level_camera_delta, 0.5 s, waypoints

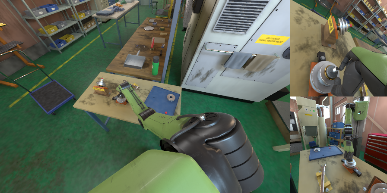R -203 692 526, 8 99 7, -67 0 74, 12, tips 18 28 107, 17 66 108, 7 44 74, -10 41 66. Base. Head -32 54. Camera 1614, 0 81 59, 100 0 0

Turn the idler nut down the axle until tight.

R475500477500491500499t500500500i500500500m499500500r500500500 B500500500
